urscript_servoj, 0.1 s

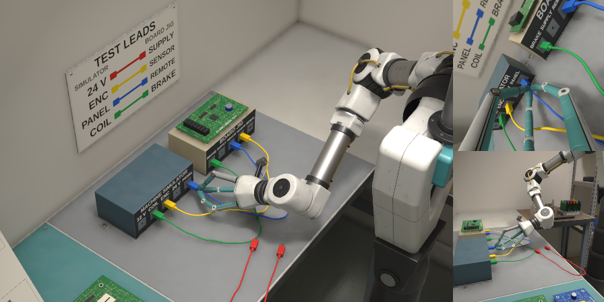R joints 55 35 -121 103 -24 -76 -57, 575 -90 42, 88 1 -47, -47 0 -88, 1, tips 0 -3 201, 8 7 201, -5 5 201. Torso joints 471. Base. Camera -284 1001 1407, 44 -61 -66, -81 -59 1
servoj([0.9645, 0.6152, -2.1045, 1.7944, -0.4213, -1.3237, -0.9968])
rq_move(254)
set_thumb([0.000, -0.003, 0.201])
set_index([0.008, 0.007, 0.201])
set_middle([-0.005, 0.005, 0.201])
set_torso([0.471])
set_base([0.000, 0.000, 0.0000])

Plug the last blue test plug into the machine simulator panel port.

servoj([0.9783, 0.6124, -2.0949, 1.7763, -0.4079, -1.3024, -1.0027])
rq_move(162)
set_thumb([0.000, 0.035, 0.180])
set_index([-0.037, -0.021, 0.172])
set_middle([0.042, -0.024, 0.169])
set_base([0.000, 0.000, 0.0001])
